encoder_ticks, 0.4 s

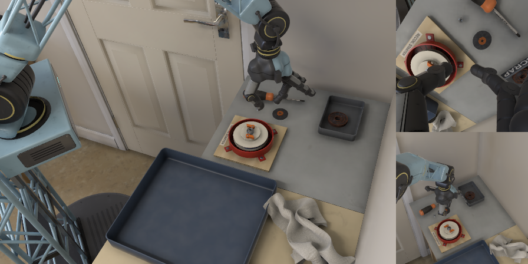R joints 22 40 8 100 -8 41 -2, 718 -191 112, 0 -1 -100, 99 -14 0, 31, tips 0 -29 175, 30 121 160, 0 26 177, -30 121 161. Torso joints 514. Base. Camera 275 -908 936, 19 65 -74, 90 -42 -14
2294,2503,2135,3181,1957,2515,2027,31,0,-29,175,30,121,160,0,26,177,-30,121,161,514,0,0,2048

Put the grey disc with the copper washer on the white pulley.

2279,2591,2168,3087,1907,2526,1926,33,0,-29,176,30,126,156,0,27,178,-30,126,157,515,0,0,2048
